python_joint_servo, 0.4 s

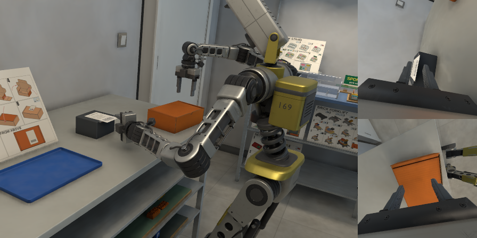R joints 100 32 -93 90 -82 92 -31, 479 -129 148, 0 0 -100, -100 1 0, 70. L joints -4 56 -14 109 -56 0 21, 518 287 80, 92 -39 -7, -8 -1 -100, 29. Torso joints 427. Base. Camera -392 1252 540, 52 -80 -31, -82 -57 10
right.servo_j([1.738, 0.555, -1.627, 1.569, -1.427, 1.604, -0.545])
right.gripper.move(0.070)
left.servo_j([-0.072, 0.972, -0.237, 1.894, -0.986, 0.004, 0.364])
left.gripper.move(0.029)
torso.move(0.427)
base.move(0.000, 0.000, 0.000)

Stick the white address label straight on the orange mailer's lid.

right.servo_j([1.739, 0.556, -1.627, 1.570, -1.427, 1.604, -0.544])
left.servo_j([0.077, 0.936, -0.320, 1.775, -0.981, 0.052, 0.359])
